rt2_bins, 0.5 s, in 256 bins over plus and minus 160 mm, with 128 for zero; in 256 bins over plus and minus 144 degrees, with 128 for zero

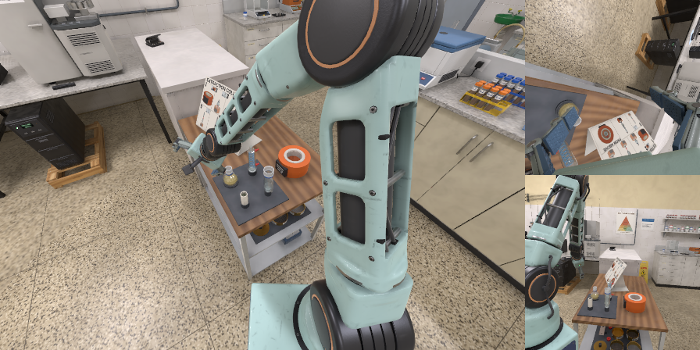R 486 389 259, 45 54 -72, 14 75 64, 138. Camera -3 137 766, 65 2 -76, 2 -100 0

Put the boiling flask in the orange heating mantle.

0 188 133 135 149 157 90 0
